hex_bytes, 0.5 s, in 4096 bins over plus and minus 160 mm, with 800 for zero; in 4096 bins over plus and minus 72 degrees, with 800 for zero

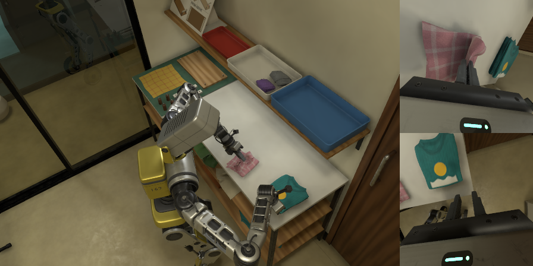R 201 1389 720, 29 94 17, 51 0 -86, 26. L 78 1525 1092, 53 79 -32, 55 -60 -58, 3. Base. Camera 2331, -8 76 65, 99 11 0

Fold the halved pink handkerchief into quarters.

800800800800800800C457E371F86D7847FE7ECF68800800800
